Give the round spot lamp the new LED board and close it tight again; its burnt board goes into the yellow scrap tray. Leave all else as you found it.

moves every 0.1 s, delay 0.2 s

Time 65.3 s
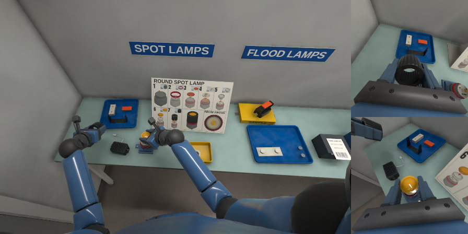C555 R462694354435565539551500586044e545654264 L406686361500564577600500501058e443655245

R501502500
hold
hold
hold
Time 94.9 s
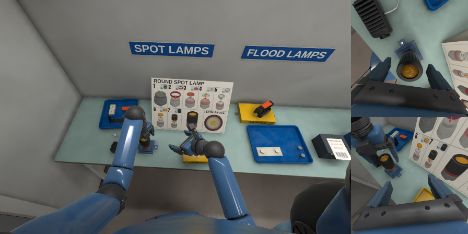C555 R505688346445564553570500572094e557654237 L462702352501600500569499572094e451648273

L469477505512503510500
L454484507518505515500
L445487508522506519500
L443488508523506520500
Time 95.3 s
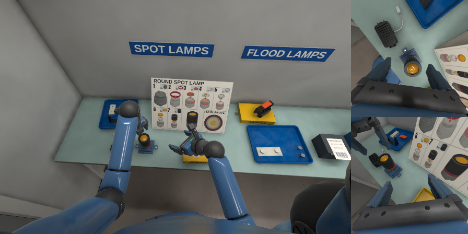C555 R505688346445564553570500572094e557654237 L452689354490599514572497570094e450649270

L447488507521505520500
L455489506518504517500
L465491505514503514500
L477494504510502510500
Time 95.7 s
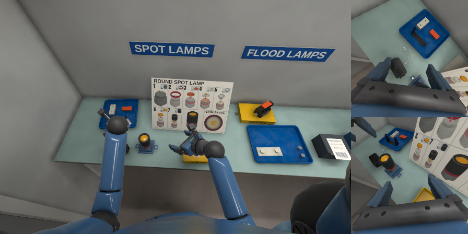C555 R505687346445564553570500572094e557654238 L429684358467583546578497562094e447653255

L486496502506502506500
L493498501503501503500
hold
hold
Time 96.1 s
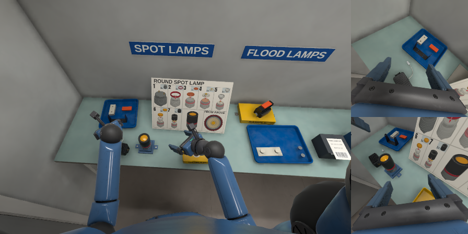C555 R505688346445564553570500572094e557654237 L420681359459571557581499559094e446654248

hold
hold
hold
hold
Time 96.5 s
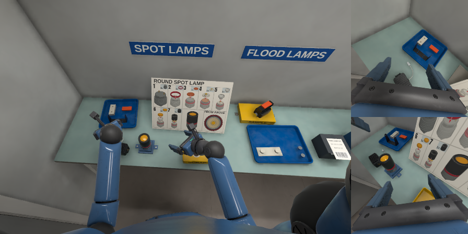C555 R505688346445564553570500572094e557654237 L420681359459571557581499559094e446654247

hold
hold
hold
hold
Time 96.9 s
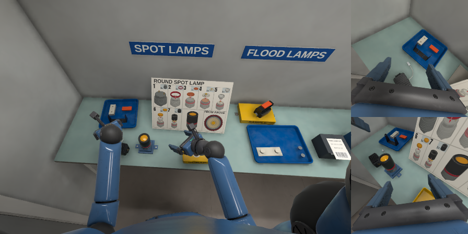C555 R505688346445564553570500572094e557654237 L420681359459571557581499559094e446655247

done
